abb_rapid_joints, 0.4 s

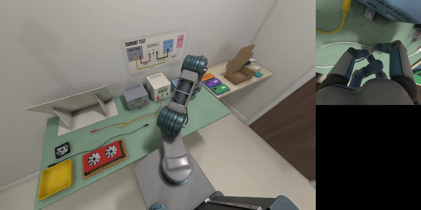R joints 19 37 44 80 4 59 52, 458 -440 55, -6 2 -100, -37 -93 0, 0, tips 0 -10 158, 37 0 158, 0 7 155, 24 0 99. Torso joints 590. Base. Head -28 51. Camera 7 128 736, 55 -29 -78, -46 -89 0
MoveAbsJ [19.3,36.6,44.1,79.7,4.1,58.9,52.0], vmax, fine, tool0;
g_MoveTo 0.0;
Set_thumb [0.0,-10.1,157.8];
Set_index [36.5,0.0,157.6];
Set_middle [0.0,6.6,155.1];
Set_ring [23.5,0.0,98.5];
Set_torso [590.4];
Set_base [0.0,0.0,0.0];
Set_head [-27.6,51.4];

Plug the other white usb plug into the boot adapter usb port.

MoveAbsJ [17.3,49.1,35.0,97.0,-6.4,43.7,45.4], vmax, fine, tool0;
Set_thumb [0.0,-9.5,157.5];
Set_index [36.6,0.0,157.6];
Set_middle [1.0,3.0,154.0];
Set_ring [23.4,0.0,98.5];
Set_head [-27.5,51.4];
